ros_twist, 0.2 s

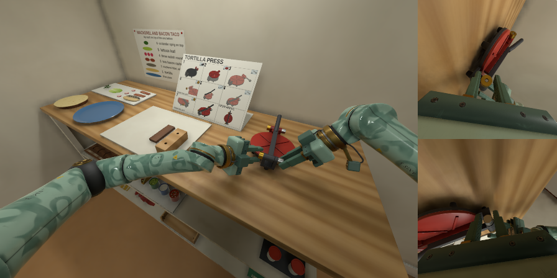R 548 -159 57, 0 59 -80, -95 25 18, 26. L 568 -78 56, 53 -78 -32, 40 -10 91, 29. Base. Head 11 40. Camera 203 16 404, 76 15 -64, 19 -98 0

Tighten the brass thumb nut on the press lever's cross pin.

right_twist: {linear: {x: -0.001, y: -0.001, z: 0.002}, angular: {x: 0.00, y: 0.00, z: 0.00}}
right_gripper: {position: 0.026}
left_twist: {linear: {x: 0.000, y: 0.000, z: 0.000}, angular: {x: 0.00, y: 0.00, z: 0.00}}
left_gripper: {position: 0.029}
cmd_vel: {linear: {x: 0.000, y: 0.000}, angular: {z: 0.00}}
head: {pan: 0.00, tilt: 0.00}
